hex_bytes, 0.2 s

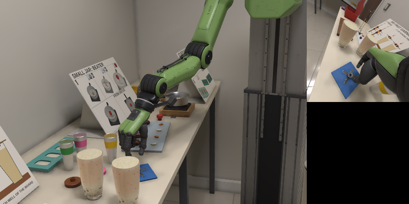R -75 440 935, -1 100 -1, -70 -1 -71, 17, tips 15 24 124, 16 69 125, 7 44 74, -10 40 66. Base. Camera 510, -1 28 96, 100 5 0

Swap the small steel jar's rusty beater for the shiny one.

81880A8758247F07DED2E800800800800800800800800800800800800800800800
